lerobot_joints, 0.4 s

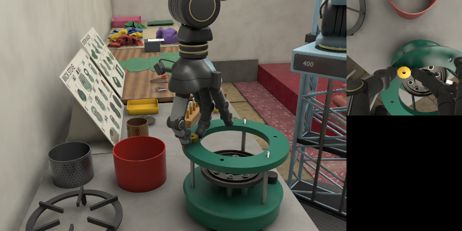R joints -19 43 -35 93 29 53 150, 773 -63 203, 0 -1 -100, -100 -6 0, 27, tips 0 -27 175, 30 102 174, 0 24 178, -30 105 172. Torso joints 507. Base. Camera 1302 381 540, -67 -64 -39, -68 73 -3
{"j1.pos": -18.7, "j2.pos": 42.9, "j3.pos": -34.6, "j4.pos": 93.4, "j5.pos": 28.6, "j6.pos": 52.7, "j7.pos": 150.0, "grip.pos": 18, "thumb_x.pos": 0.0, "thumb_y.pos": -26.8, "thumb_z.pos": 175.0, "index_x.pos": 30.3, "index_y.pos": 101.7, "index_z.pos": 173.5, "middle_x.pos": 0.0, "middle_y.pos": 23.9, "middle_z.pos": 177.5, "ring_x.pos": -30.3, "ring_y.pos": 105.1, "ring_z.pos": 172.2, "t1.pos": 506.5, "forward.pos": 0.0, "left.pos": 0.0, "turn_left.pos": 0.0}

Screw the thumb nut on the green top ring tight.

{"j1.pos": -17.2, "j2.pos": 42.0, "j3.pos": -32.4, "j4.pos": 93.2, "j5.pos": 26.4, "j6.pos": 52.5, "j7.pos": 141.5, "grip.pos": 22, "thumb_x.pos": 0.0, "thumb_y.pos": -29.8, "thumb_z.pos": 175.1, "index_x.pos": 30.3, "index_y.pos": 119.2, "index_z.pos": 161.0, "middle_x.pos": 0.0, "middle_y.pos": 27.3, "middle_z.pos": 177.5, "ring_x.pos": -30.3, "ring_y.pos": 121.9, "ring_z.pos": 159.9, "t1.pos": 506.5, "forward.pos": 0.0, "left.pos": 0.0, "turn_left.pos": 0.0}
